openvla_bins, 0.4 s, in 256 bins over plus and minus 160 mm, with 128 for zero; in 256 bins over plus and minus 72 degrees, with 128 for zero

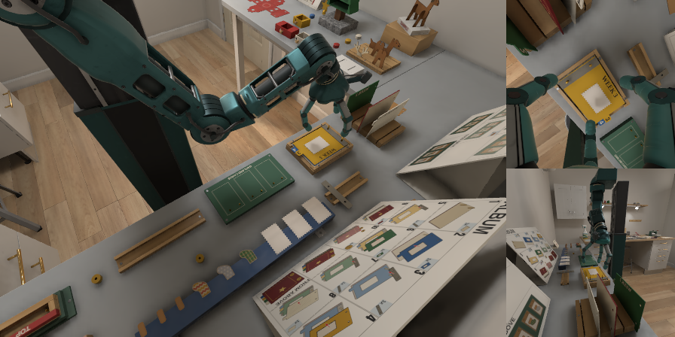R 219 -132 706, 24 65 72, -49 72 -49, 102, tips 0 -63 152, 50 29 152, -50 29 153. Base. Camera 607, -1 -57 -82

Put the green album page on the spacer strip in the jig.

135 115 131 113 123 87 123 128 136 128 119 122 128 137 122 128 128 128 128
